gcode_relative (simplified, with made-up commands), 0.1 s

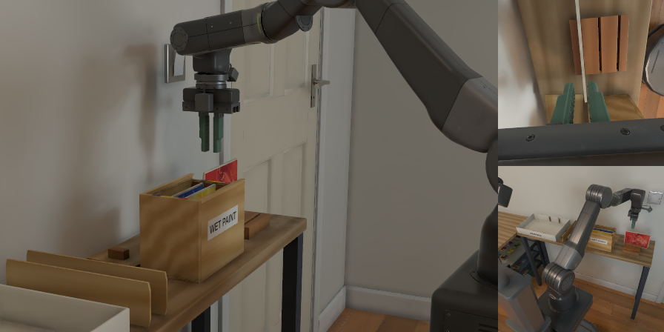R 734 -138 181, -1 0 -100, -99 -16 1, 16. Camera -145 1172 460, 50 -84 -20, -86 -52 2

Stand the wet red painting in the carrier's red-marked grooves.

G91 G1 X0.5 Y-11.3 Z-5.0
